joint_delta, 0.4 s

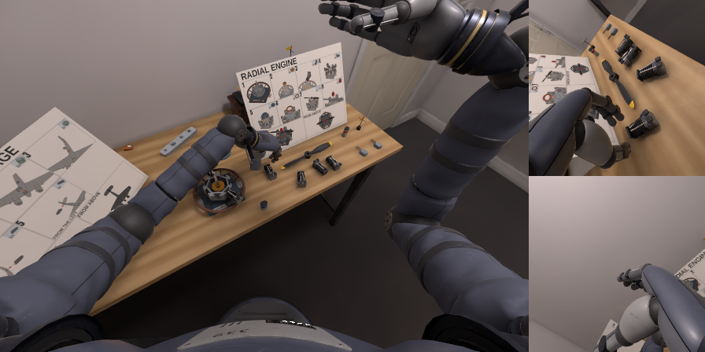R joints 42 13 9 127 76 -80 81, 454 -98 531, -11 99 5, 99 11 5, 96, tips 15 -12 123, 21 106 124, 4 106 125, -13 107 122, -28 104 102. L joints 43 12 -47 82 43 -66 -24, 591 -6 59, 15 8 -99, -44 90 0, 33, tips 15 -23 124, 24 -71 126, 6 -70 125, -10 -40 66, -22 -39 59. Torso joints 744. Base. Head 0 54. Camera 123 0 625, 58 0 -81, 0 -100 0

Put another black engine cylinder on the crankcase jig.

Rt500500500 L490498495504490508506499t500500500i500500500r500500499l501499500 B500500500 E501500
